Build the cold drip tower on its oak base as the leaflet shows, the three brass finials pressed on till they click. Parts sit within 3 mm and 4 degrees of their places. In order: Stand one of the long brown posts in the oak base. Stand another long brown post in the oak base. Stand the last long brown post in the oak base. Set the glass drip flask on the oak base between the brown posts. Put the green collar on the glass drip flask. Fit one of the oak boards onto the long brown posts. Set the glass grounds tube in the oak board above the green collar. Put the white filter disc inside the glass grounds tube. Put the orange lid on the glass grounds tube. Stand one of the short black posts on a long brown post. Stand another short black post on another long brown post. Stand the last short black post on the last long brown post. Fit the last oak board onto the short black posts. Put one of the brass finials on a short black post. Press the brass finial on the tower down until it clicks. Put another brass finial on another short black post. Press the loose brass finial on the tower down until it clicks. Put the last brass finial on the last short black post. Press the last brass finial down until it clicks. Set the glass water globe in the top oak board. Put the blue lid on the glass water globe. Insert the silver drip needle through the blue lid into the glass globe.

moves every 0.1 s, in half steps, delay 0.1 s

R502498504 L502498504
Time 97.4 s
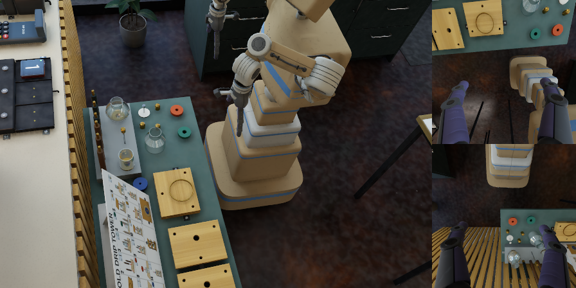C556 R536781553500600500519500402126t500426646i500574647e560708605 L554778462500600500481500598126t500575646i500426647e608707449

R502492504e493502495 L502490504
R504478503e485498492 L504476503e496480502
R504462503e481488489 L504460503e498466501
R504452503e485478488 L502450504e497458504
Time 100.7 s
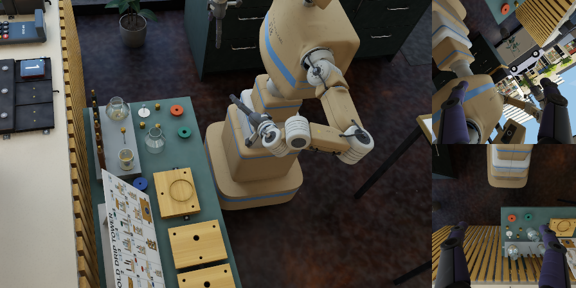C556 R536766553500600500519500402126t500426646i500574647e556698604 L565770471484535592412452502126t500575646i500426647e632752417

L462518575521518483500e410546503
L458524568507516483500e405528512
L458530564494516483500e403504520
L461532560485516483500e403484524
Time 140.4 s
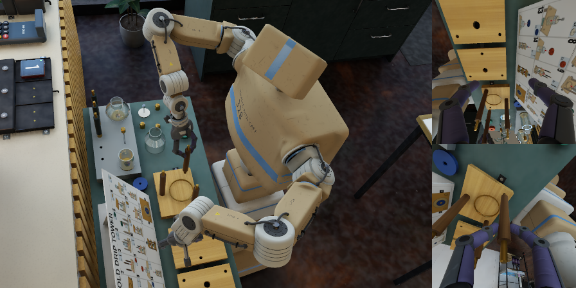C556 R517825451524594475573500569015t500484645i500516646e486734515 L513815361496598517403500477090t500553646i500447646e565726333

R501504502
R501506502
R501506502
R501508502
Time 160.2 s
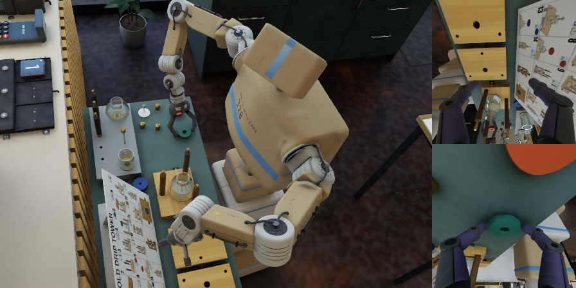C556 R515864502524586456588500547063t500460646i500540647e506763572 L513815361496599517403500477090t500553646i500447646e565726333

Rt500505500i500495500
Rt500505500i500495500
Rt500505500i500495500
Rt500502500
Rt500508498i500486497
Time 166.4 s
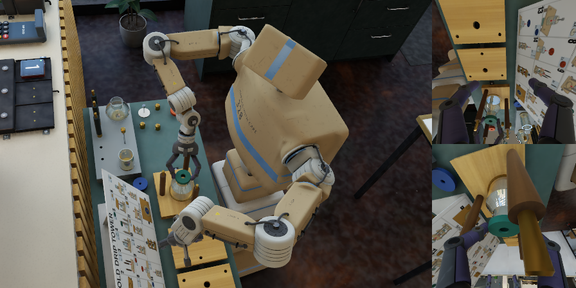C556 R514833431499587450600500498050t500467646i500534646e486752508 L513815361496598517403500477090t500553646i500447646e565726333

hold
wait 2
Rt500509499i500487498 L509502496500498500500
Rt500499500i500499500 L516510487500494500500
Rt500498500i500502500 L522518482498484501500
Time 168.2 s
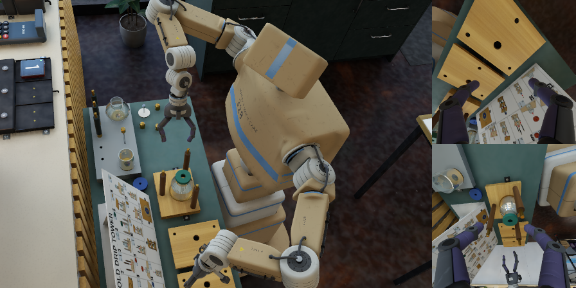C556 R504802458503594467599500512073t500455646i500545647e489724532 L529834343485599509452500413090t500553646i500447646e585740320

R466442580524484504500e530452541 L523524479498464501500e522528491
R468444574521484503500e530456534 L523524479500462500500
R472450565517488503500 L521524480500462500500
R480462548510494502500 L521524480498464501500
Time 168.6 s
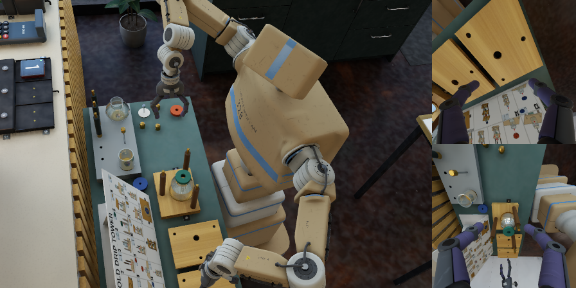C556 R497790474504598481598501522073t500455646i500545647e496715542 L533840338483599504478500402090t500553646i500447646e590745318

R487476531e515482512 L523526479498464501500
R494488514504498500500 L521524480501464502500
L522524482501464502500
R503498501500500500500 L523528479498464501500
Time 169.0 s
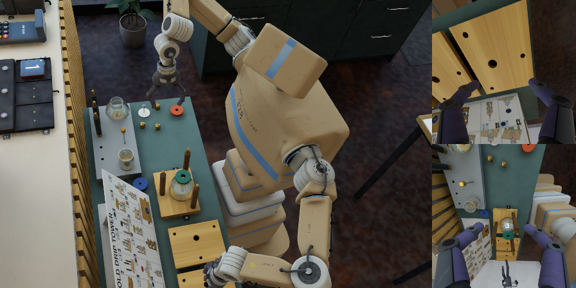C556 R496788478504599484597500524073t500455646i500545647e498712543 L538846334482598499506500400090t500553646i500447646e594749318

L525530478498468501500
L522526482500480500500
L518520487500490500500
L512510492
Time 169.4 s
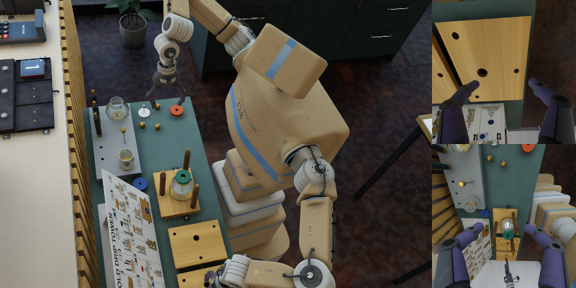C556 R496788478504598483597500523073t500455646i500545647e498712544 L542853329483598496523500403090t500553646i500447646e597752317

hold
hold
hold
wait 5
L502508504
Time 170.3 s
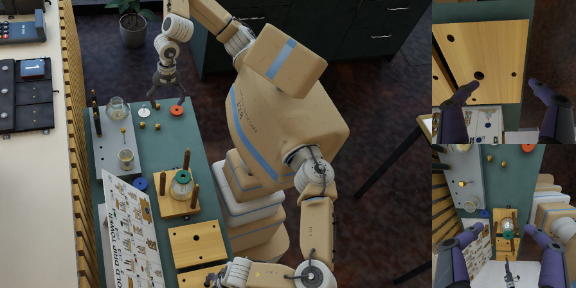C556 R496788478504598483597500523073t500455646i500545647e498712544 L543853329483598496523500403090t500553646i500447646e597752317

L504520503
L503524501
L503524501
L503522501
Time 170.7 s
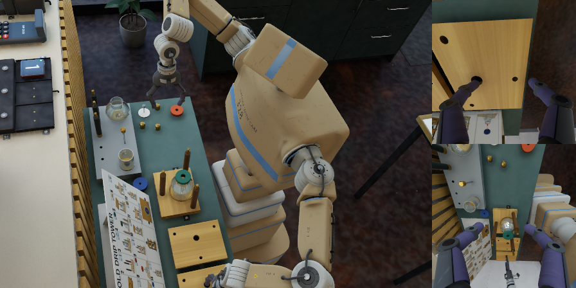C556 R496788478504598483597500523073t500455646i500545647e498712544 L543859329483598496523500403090t500553646i500447646e595754318

L501516502
L501506502
hold
hold
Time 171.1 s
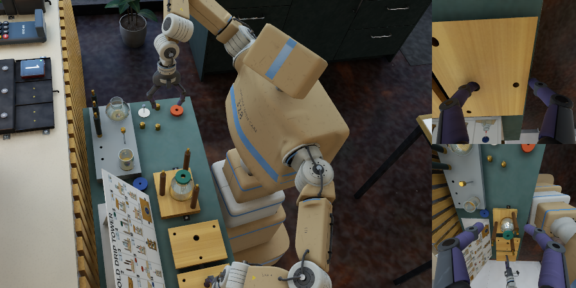C556 R496788478504598483597500523073t500455646i500545647e498712544 L543861329483598496523500403090t500553646i500447646e595756318

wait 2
Lt500495500i500505500
hold
Li500505500
Lt500498500i500505500
Li500507500
Lt500489500i500521499
Lt500478498i500534495
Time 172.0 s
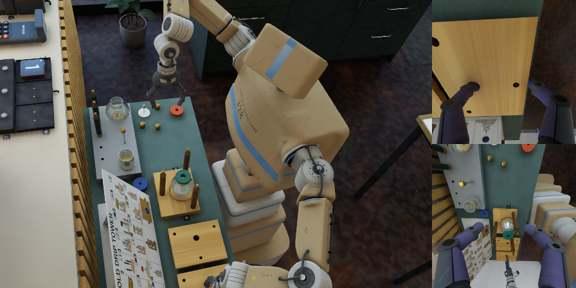C556 R496788478504598483597500523073t500455646i500545647e498712544 L543861329483598496523500403081t500549646i500452646e595756318

Lt500475497i500537493
L501490502t500472496i500539492
L501476502
L500450504500502500500i500539491
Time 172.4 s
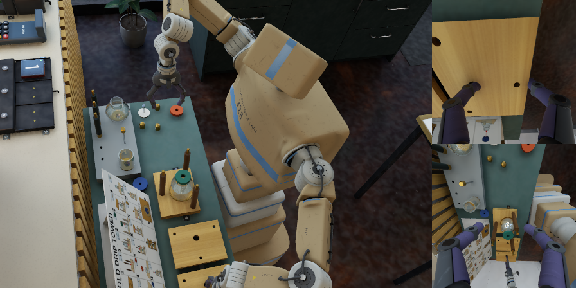C556 R496788478504598483597500523073t500455646i500545647e498712544 L543860329483598496523500403077t500548646i500454647e595755318

L499422507500508500500
L496402511500516500500
L493394517500526500500
L488394526502534499500
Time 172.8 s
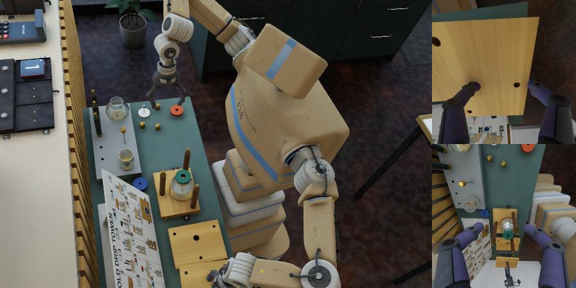C556 R496788478504598483597500523073t500455646i500545647e498712544 L542841331482598498511500401077t500548646i500454647e601748317

L483400533501536497500
L477408543499536498500
L474422551500536500500
L472436561502534499500e453456513
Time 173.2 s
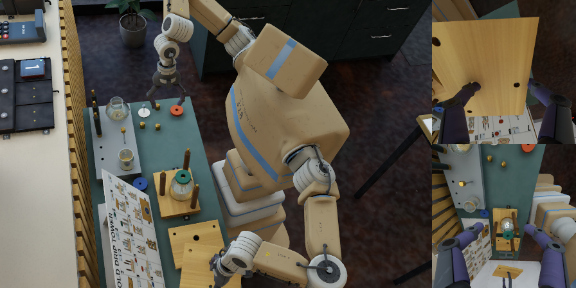C556 R496788478504599483597500523073t500455646i500545647e498712544 L538822339482598502484499401077t500548646i500454647e598741318

L467446568502534499500e444450517
L464460574500534500500
L460472581500536500500
L459478588502538499500
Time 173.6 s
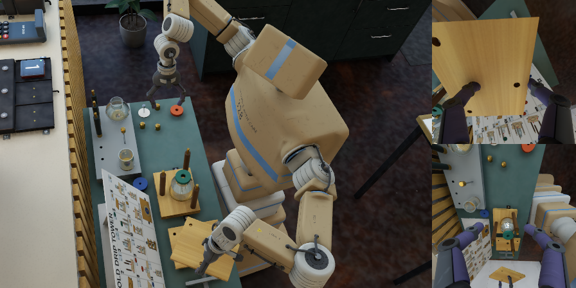C556 R496788478504599483597500523073t500455646i500545647e498713544 L530813355484598506459499409077t500548646i500454647e584732322

L460478590502538499500
L459476592502538499500
L461474591501536502500e427472550
L463472590501538502500e433472554
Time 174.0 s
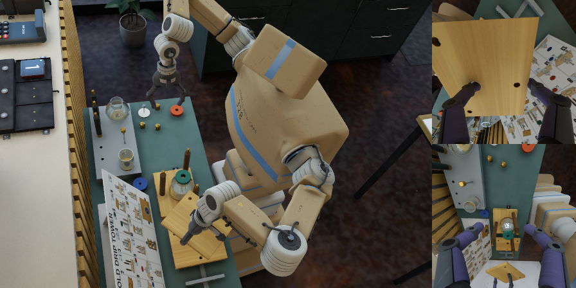C556 R495788478504599483597500523073t500455646i500545647e498712544 L521809375487599511435499424077t500548646i500454647e567727331

L464472590503538501500e438478558
L465476591502536499500
L464482592500536500500
L466492593501538502500
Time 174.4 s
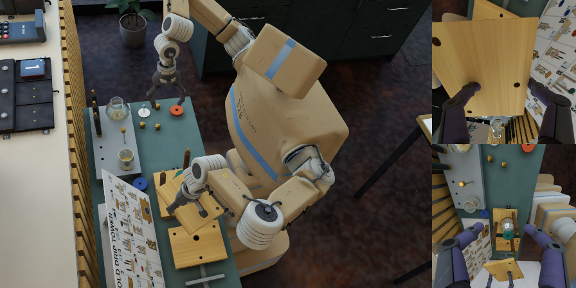C556 R496788478504598483597500523073t500455646i500545647e498712544 L512805395491599514416500446077t500548646i500454647e553722346

L469500594503538501500
L469506594503534501500
L469508594501530502500
L472510586501522502500
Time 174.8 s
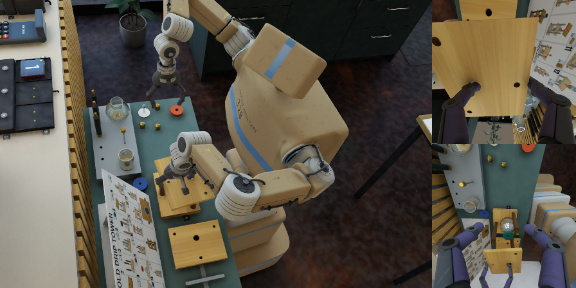C556 R495788478504598483597500523073t500455646i500545647e498712544 L505807416495598517405500470077t500548646i500454647e542723364

L479512573501514502500
L487512549501506502500
L494514523e490506530
L498512505
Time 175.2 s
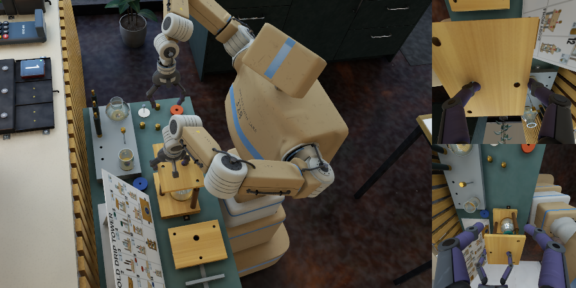C556 R495788478504598483597500523073t500455646i500545647e498712544 L501810428496598517403500477077t500548646i500454647e538725375

hold
L504498498500500500500
hold
hold
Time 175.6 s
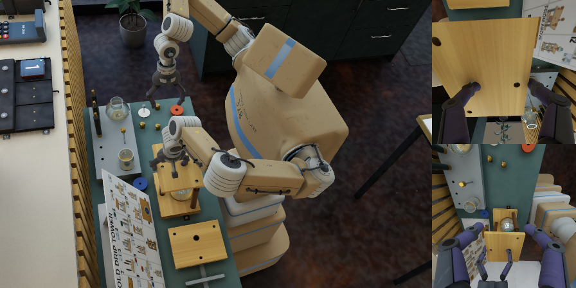C556 R495788478504598483597500523073t500455646i500545647e498712544 L501811428496598517403500477077t500548646i500454647e537726376

hold
hold
hold
L503496496
hold
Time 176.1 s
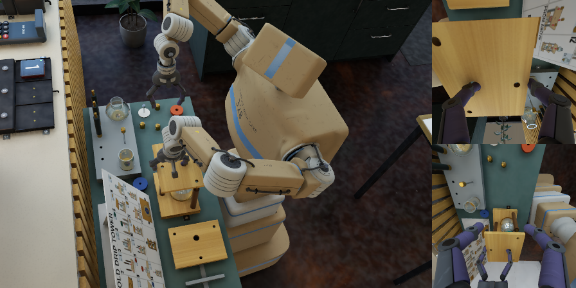C556 R495788478504598483597500523073t500455646i500545647e498712544 L501811428496598517403500477077t500548646i500454647e537726375

hold
L504496498
hold
hold
L504496498
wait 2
L505500497
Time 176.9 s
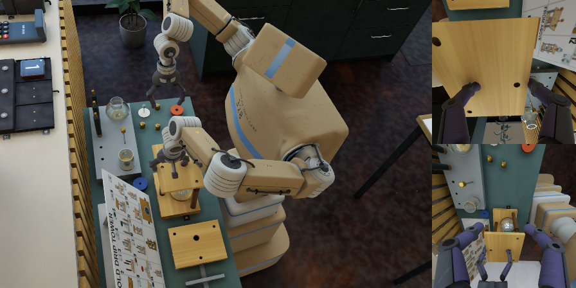C556 R495788478504598483597500523073t500455646i500545647e498712544 L501811428496598517403500477077t500548646i500454647e537726375

L507504496
L507506496
L508506498499502498500
L506504499
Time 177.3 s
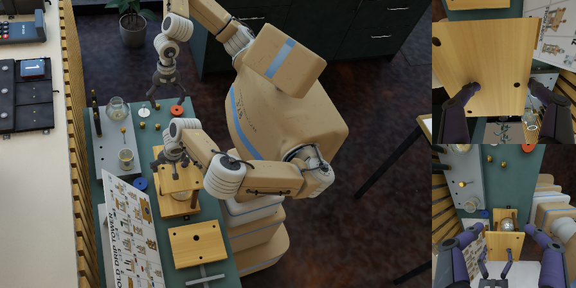C556 R495788478504598483597500523073t500455646i500545647e498712544 L502813427496599517403500477077t500548646i500454647e537727375

L504504498
L504506498
L504506498
L504502498
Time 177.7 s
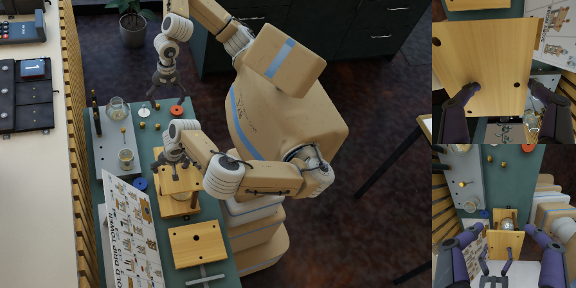C556 R495788478504598483597500523073t500455646i500545647e498712544 L502815427497599516403500478077t500548646i500454647e537728375

hold
hold
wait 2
L504508498
L504520498
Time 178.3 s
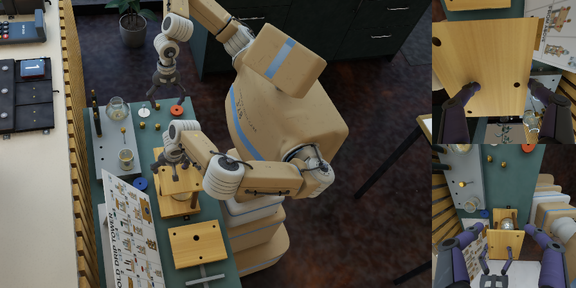C556 R495788478504598483597500523073t500455646i500545647e498712544 L502816427496599516403500477077t500548646i500454647e537729375

L502526499
L502524499
L504512498
hold
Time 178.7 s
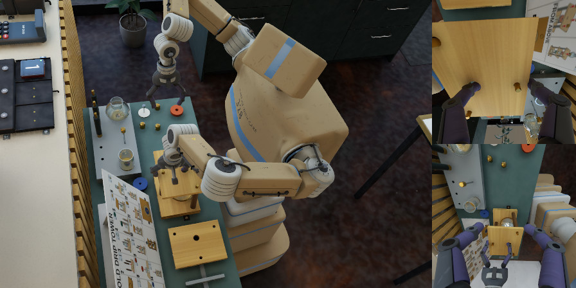C556 R495788478504598483597500523073t500455646i500545647e498712544 L502822427497599517403500478077t500548646i500454647e536732375

hold
hold
hold
R495506494 L504500498t500486499i500520498
R486518489 Lt500501500i500500501
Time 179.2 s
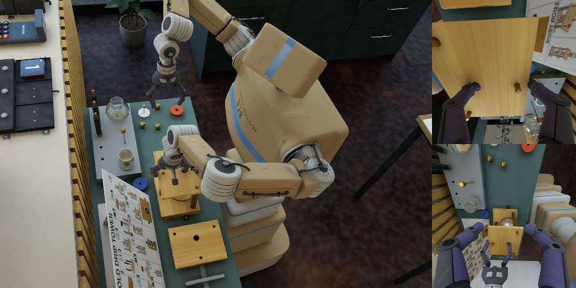C556 R495788478504598483597500523073t500455646i500545647e498713543 L502821427496599517403500478078t500548646i500454647e536732375

R471536479498506501500 Lt500502500i500498500
R459552471496514500500 L502498499t500504500i500496500
R447564466493520499500 L502488499t500505500i500494500
R441568463491526500500 L504472498
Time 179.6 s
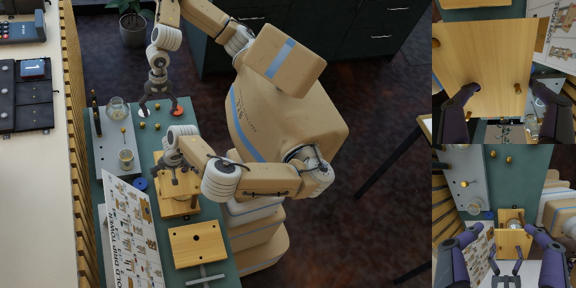C556 R485800472504598480599499515073t500455646i500545647e492720538 L502821427497599516403500478086t500553646i500450647e536732375

R444568463489530501500 L511456490t500501500
R443572462487532502500 L521444478498498501500
R443570462488532504500e481550471 L536442460500490500500
R443570462491530504500 L547442443502482499500
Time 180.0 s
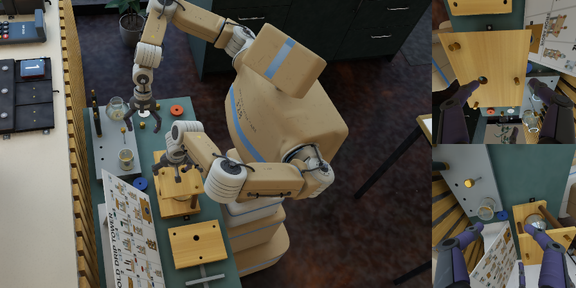C556 R472816464499596473600499492073t500455646i500545647e487731532 L506810422495599516403500474091t500554646i500447647e540725368

R444574461489530505500 L554444430500478500500
R449576465488528504500 L558446428499476498500
R464576478493520504500 L557450431501474497500
R480574488496512504500 L558452428501474497500e564474432
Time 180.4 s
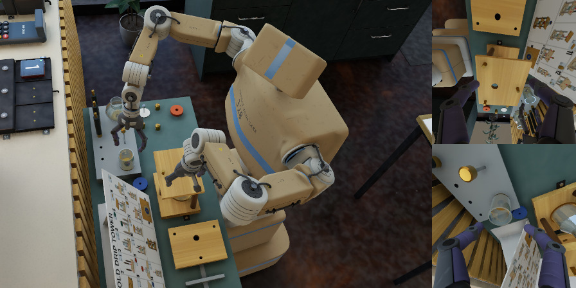C556 R461833457492595468597499474073t500455646i500545647e484744526 L517799407492598516410499457091t500554646i500447647e551719351

R493554495 L559454426499474498500e571474437
R500532500 L557456427499474498500e579474443
R503516501 L559454426501474497500e588472449
L560454427501474497500e593478453
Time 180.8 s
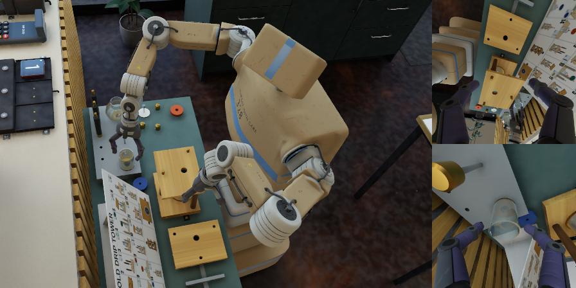C556 R460842456490594468596500472073t500455646i500545647e484750524 L529789390488598514420499440091t500554646i500447647e570712337

L554458435499480498500e588482465
L549460442499486498500e581486475
L536470460e557488489
L521482476e535488498
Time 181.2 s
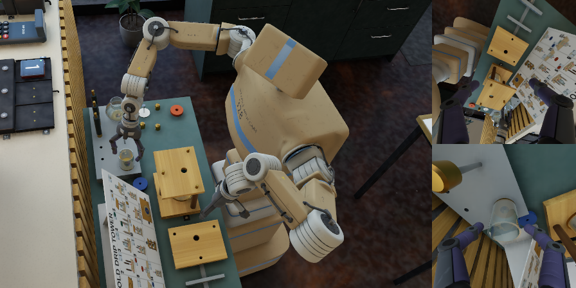C556 R460842456490594467596501472073t500455646i500545647e484750524 L539781378487598513427499431091t500554646i500447647e588709331

L511490490
hold
hold
hold
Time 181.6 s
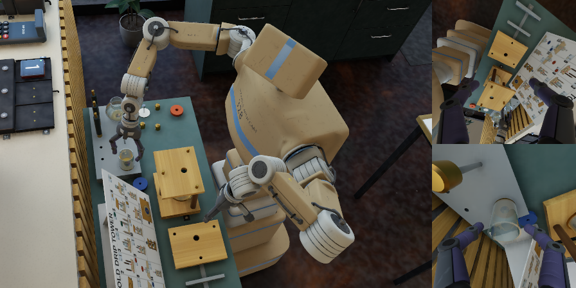C556 R460842456490594467596501472073t500455646i500545647e484750524 L540780376488598513427500431091t500554646i500447647e591708331

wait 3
L502496504
hold
L502498504
L502498504
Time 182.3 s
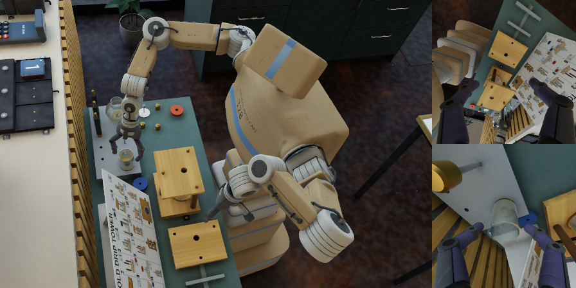C556 R460842456490594467596501472073t500455646i500545647e484750524 L540780377488598513427500431091t500554646i500447647e590708331

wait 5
R502498499499500498500t500505500i500495500
R502500499
Rt500505500i500495500
Rt500505500i500495500
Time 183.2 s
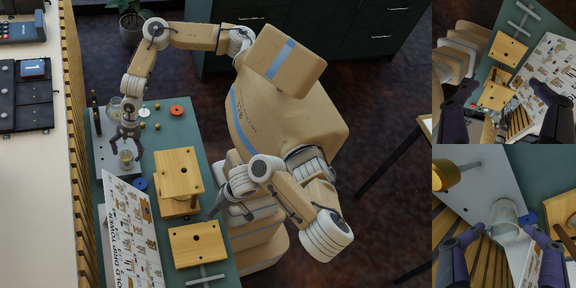C556 R460842455491594467596500472065t500459646i500541647e484750524 L540780377488598513427500431091t500554646i500447647e590708331

Rt500505500i500495500
Rt500505500i500495500
Rt500505500i500495500
Rt500500501i500495500
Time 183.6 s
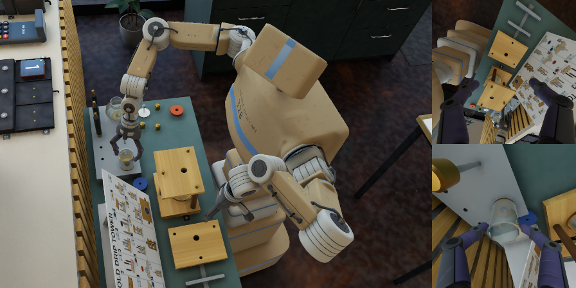C556 R460842455491594467596500472054t500464646i500535647e484750524 L540780377488598513427500431091t500554646i500447647e590708331

Rt500504499i500494499
R503496501t500513497i500481496
R501488502t500522494i500470491
R501476502t500523493i500467489
R503464501t500524493i500466488
R503458501i500466489
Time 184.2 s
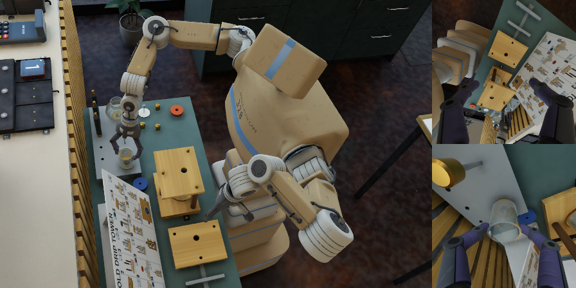C556 R460838455491594467596500472051t500467645i500534646e484748525 L540780377488598513427500431091t500554646i500447647e590708331

R503442501
R504426500
R508406498e507440501
R516398496
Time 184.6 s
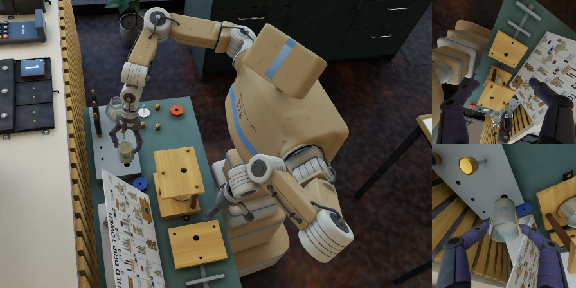C556 R461823455490594467596500472051t500467646i500534646e485739527 L540780377488598513427500431091t500554646i500447647e590708331

R526394494
R535402489
R546414484
R557426480
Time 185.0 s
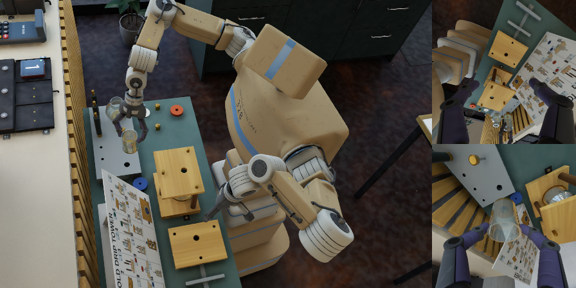C556 R468803453490594467596500471051t500467646i500534646e488727528 L540780377488598513427500431091t500554646i500447647e590708331

R564442477
R572454475
R584468471e511470468
R593480467e511474459
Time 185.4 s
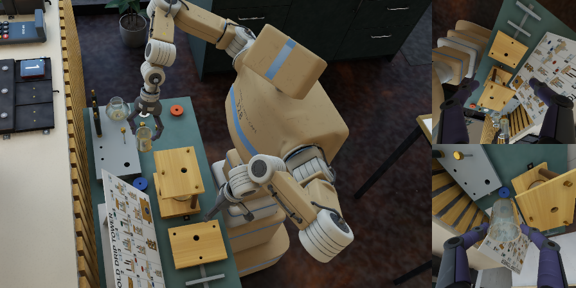C556 R483793447490594467596500471051t500467646i500534646e491719523 L540780377488598513427500431091t500554646i500447647e590708331

R592486465e511480450
R591488463e512482445
R584492462e516484438
R577500461e518490437
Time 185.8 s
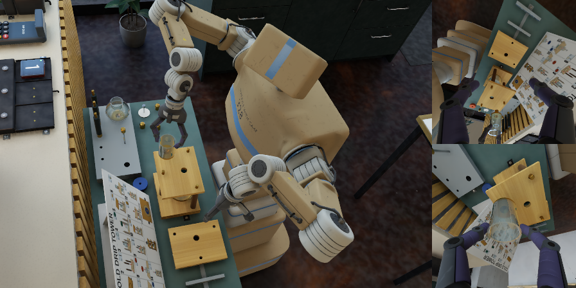C556 R503791438490594467596500471051t500467646i500534646e494715511 L540780376488598513427500431091t500554646i500447647e590708331

R568506466e518496442
R556510474
R535514485
R515516495
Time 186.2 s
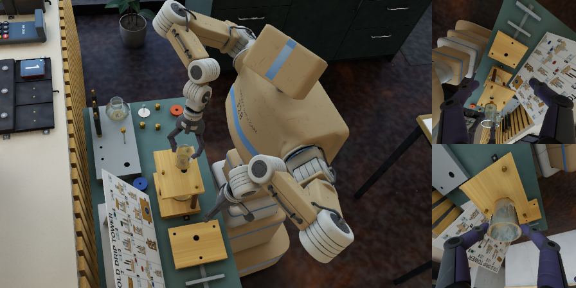C556 R514794431490594467596500471051t500467646i500534646e497714500 L541780376488598513427500431091t500554646i500447647e590708331

hold
R502500504
hold
hold
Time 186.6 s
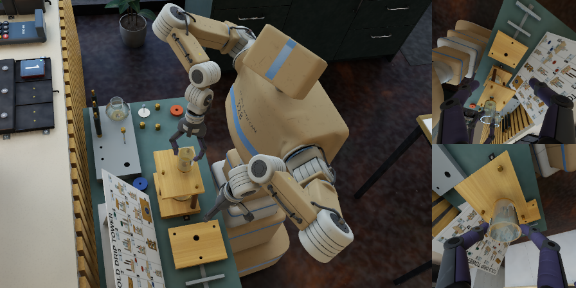C556 R515796431490594467596500472051t500467646i500534646e497715499 L540780377488598513427500431091t500554646i500447647e590708331

hold
R501500502
R501504502
R502504504
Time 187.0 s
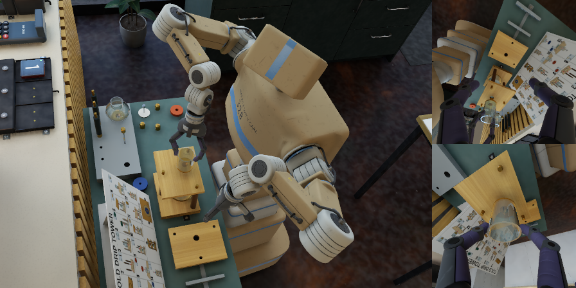C556 R515797431490594467596500472051t500467646i500534646e496716499 L540780376488598513427500431091t500554646i500447647e590708331

R502504504
R502504504
R502506504
R502514504
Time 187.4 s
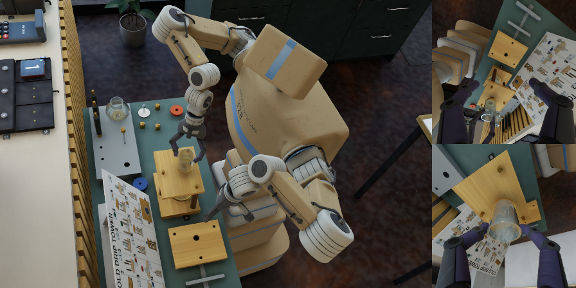C556 R515798431490594467596500472051t500467646i500534646e496717498 L540780376488598513427500431091t500554646i500447647e590708331

R502520504
R501524502
R501522502
R500512504
